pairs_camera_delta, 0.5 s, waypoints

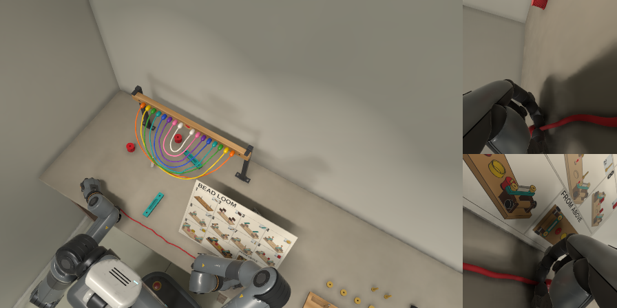R 12 516 1384, 20 65 73, 87 -46 18, 0, tips 18 38 107, 24 51 108, 6 44 66, -13 41 59. L -627 164 1508, -67 30 68, 7 94 -35, 0, tips 17 -39 107, 24 -52 108, 6 -44 68, -13 -40 59. Base. Camera 1465, 7 -45 -89

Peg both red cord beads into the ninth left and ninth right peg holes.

R: position x=+1 y=-5 z=-7 rotation rx=-0.1 ry=+0.0 rz=+0.0 thumb thumb_x=+2 thumb_y=+13 thumb_z=-7 index index_x=-1 index_y=-12 index_z=-7 middle middle_x=+0 middle_y=+1 middle_z=-3 ring ring_x=+0 ring_y=+2 ring_z=-2 | L: position x=+2 y=-3 z=-5 rotation rx=-0.2 ry=+0.0 rz=+0.0 grip=+1 thumb thumb_x=+3 thumb_y=-14 thumb_z=-8 index index_x=-1 index_y=+12 index_z=-8 middle middle_x=+0 middle_y=-1 middle_z=-5 ring ring_x=+0 ring_y=-1 ring_z=-2 | base forward=+0 left=+0 turn_left=+0.0
